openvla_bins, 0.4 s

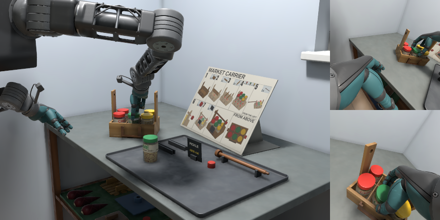R -130 21 1463, -16 95 25, 2 -25 97, 58, tips 15 10 124, 24 82 125, 7 83 125, -10 41 62. L -359 73 1279, 69 71 15, 11 10 -99, 96, tips 15 12 123, 21 -106 124, 4 -106 125, -13 -107 122. Base. Camera 474, 0 -97 -25

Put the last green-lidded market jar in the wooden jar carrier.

136 96 94 127 126 127 152 128 128 128 128 128 128 128 128 128 128 128 129 128 128 128 128 128 128 255 128 128 128 128 128 128 128 128 128 128 128 128 128 128 128
